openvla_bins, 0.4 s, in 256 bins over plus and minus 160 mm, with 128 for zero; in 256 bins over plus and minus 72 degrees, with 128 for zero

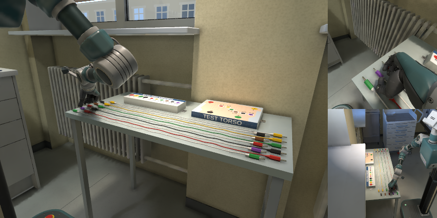R -398 -15 1016, -38 86 33, 8 -33 94, 9, tips 17 30 107, 18 65 108, 6 43 75, -10 40 66, -21 39 60. Base. Camera 338, 1 -95 -32

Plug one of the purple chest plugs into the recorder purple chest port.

128 131 130 128 128 128 25 128 128 128 128 128 128 128 128 128 128 128 128 128 128 128 128 128 128
